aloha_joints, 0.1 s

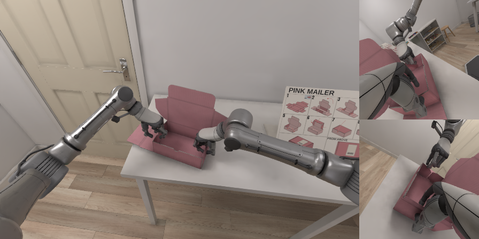R joints 51 40 -64 106 62 -55 1, 597 -34 43, 0 -4 -100, 34 94 -4, 1, tips 17 36 121, 21 57 119, 7 49 64, -11 47 60. L joints 38 37 -24 93 87 -86 -54, 622 182 79, 0 -10 -99, 7 99 -10, 15, tips 16 -29 122, 18 -74 123, 6 -47 80, -11 -43 70. Torso joints 789. Base. Camera 135 13 644, 73 10 -67, 13 -99 0
[0.661, 0.649, -0.417, 1.631, 1.518, -1.506, -0.944, 0.14, 0.016, -0.029, 0.122, 0.018, -0.074, 0.123, 0.006, -0.047, 0.080, -0.011, -0.043, 0.070, 0.898, 0.697, -1.118, 1.854, 1.077, -0.965, 0.020, 0.01, 0.017, 0.036, 0.121, 0.021, 0.057, 0.119, 0.007, 0.049, 0.064, -0.011, 0.047, 0.060, 0.789, 0.000, 0.000, 0.000]

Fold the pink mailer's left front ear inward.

[0.646, 0.631, -0.435, 1.592, 1.500, -1.486, -0.986, 0.07, 0.016, -0.034, 0.121, 0.018, -0.070, 0.122, 0.006, -0.047, 0.079, -0.011, -0.043, 0.070, 0.883, 0.690, -1.123, 1.835, 1.079, -0.948, 0.009, 0.00, 0.019, 0.056, 0.114, 0.022, 0.048, 0.114, 0.007, 0.049, 0.069, -0.011, 0.047, 0.060, 0.788, 0.000, 0.000, 0.001]
